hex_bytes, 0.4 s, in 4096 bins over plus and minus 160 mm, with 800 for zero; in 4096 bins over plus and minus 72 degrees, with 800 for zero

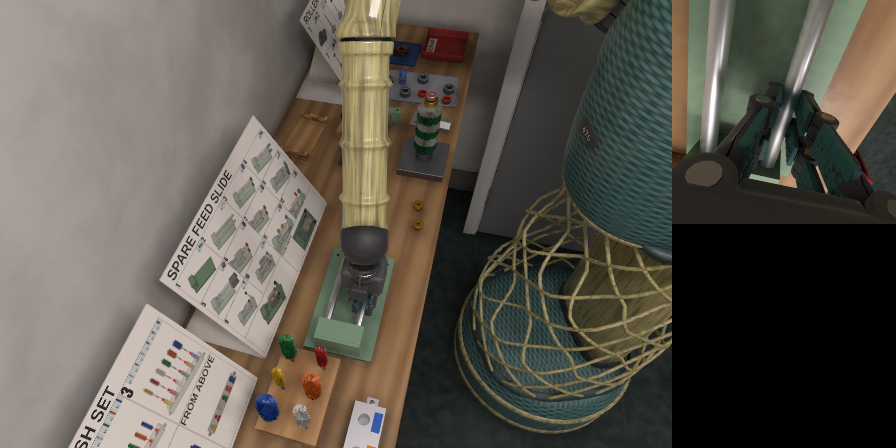R 11 970 488, -1 100 0, 97 1 -25, 15. Base. Camera 1021, -4 82 58, 100 5 0

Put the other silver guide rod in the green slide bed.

7818037FF800800800FFF800800800
